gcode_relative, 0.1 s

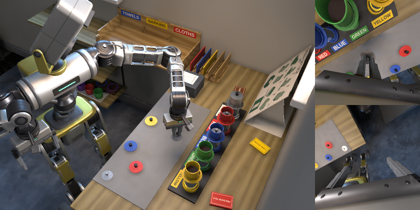R 287 -227 349, 0 0 -100, 0 -100 0, 110. L 439 277 148, 0 0 -100, -47 -88 0, 12. Base. Camera 994 -350 1209, -50 47 -73, 69 72 -2

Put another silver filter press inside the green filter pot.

T2 G91 G1 X20.5 Y5.7 Z11.1 A0.0 B0.0 C0.0 S7.7
